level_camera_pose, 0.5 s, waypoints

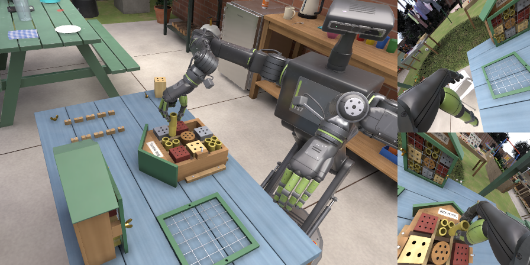R -42 579 855, -1 100 -4, -96 -2 -26, 20, tips 17 30 125, 21 65 126, 4 64 125, -10 40 66, -21 39 59. L 267 504 479, 0 100 0, 72 0 69, 96, tips 15 12 123, 21 -106 124, 4 -106 125, -13 -107 122, -28 -104 102. Base. Camera 771, 5 60 80, 100 -8 0
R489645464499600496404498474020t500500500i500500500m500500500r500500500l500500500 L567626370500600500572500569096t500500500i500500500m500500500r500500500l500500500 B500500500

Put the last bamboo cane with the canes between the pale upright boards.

R489652464501600493403499474005t500514496i500494499m501493498
